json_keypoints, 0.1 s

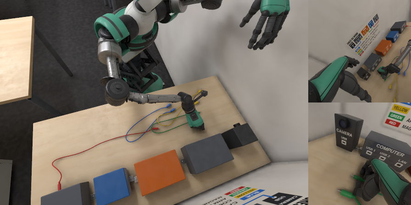R 679 -140 737, 21 32 -93, 88 -46 4, 11, tips 18 29 106, 17 66 108, 6 43 74, -10 40 66, -21 39 60. L 595 -11 1220, 4 -7 -100, -61 78 -8, 96, tips 15 12 123, 21 -106 124, 4 -106 125, -13 -107 122, -28 -104 102. Base. Camera 616 -536 1516, -25 37 -90, 75 66 6
{"right": {"points": [654.0, -177.4, 848.2, 665.4, -132.4, 736.5, 692.7, -146.8, 737.8], "thumb": [17.7, 28.7, 106.4], "index": [17.3, 65.9, 107.9], "middle": [5.9, 43.4, 74.0], "ring": [-9.5, 39.9, 65.9], "little": [-20.9, 39.2, 59.7]}, "left": {"points": [589.8, -2.6, 1339.1, 559.2, 34.6, 1214.9, 630.4, -56.5, 1224.2], "thumb": [15.1, 12.0, 123.1], "index": [21.1, -105.7, 124.2], "middle": [4.0, -106.2, 125.3], "ring": [-12.5, -106.9, 121.5], "little": [-28.1, -104.4, 102.2]}, "base": [0.0, 0.0, 0.000]}

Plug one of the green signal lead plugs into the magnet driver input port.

{"right": {"points": [651.3, -175.8, 847.6, 662.3, -130.6, 735.9, 690.4, -145.3, 737.2], "thumb": [17.4, 28.0, 106.9], "index": [17.2, 65.4, 107.8], "middle": [5.8, 43.8, 73.8], "ring": [-9.6, 39.9, 65.9], "little": [-20.7, 39.2, 59.8]}, "left": {"points": [589.8, -2.7, 1339.2, 559.1, 34.5, 1214.9, 630.4, -56.6, 1224.3]}}
